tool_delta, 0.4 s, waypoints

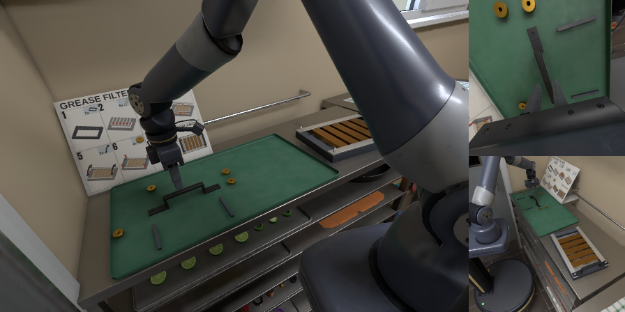R -188 343 458, 0 100 0, 45 0 -89, 23. Base. Camera 417, -5 52 85, 99 10 0

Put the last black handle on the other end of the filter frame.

R502499537500500501500 B500500500
